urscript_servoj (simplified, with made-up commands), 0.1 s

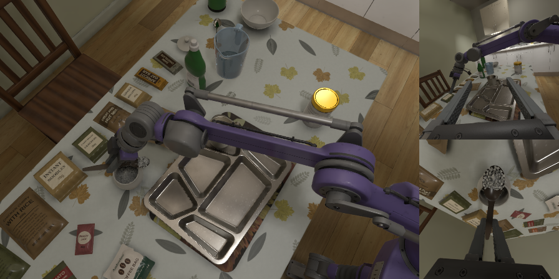R joints 0 66 94 24 56 -42, 814 -100 125, 47 33 -82, -56 83 2, 15. L joints 21 30 135 87 101 77, 471 123 285, 18 -98 -7, -98 -17 -11, 80. Torso joints 311. Camera 468 64 904, 13 -39 -91, -94 -34 1
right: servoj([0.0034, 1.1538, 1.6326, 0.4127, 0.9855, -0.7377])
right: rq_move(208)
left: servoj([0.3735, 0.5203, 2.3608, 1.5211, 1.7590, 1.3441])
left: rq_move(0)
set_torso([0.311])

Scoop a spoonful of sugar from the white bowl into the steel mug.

right: servoj([0.0327, 1.0731, 1.6851, 0.3805, 1.0892, -0.7935])
right: rq_move(255)
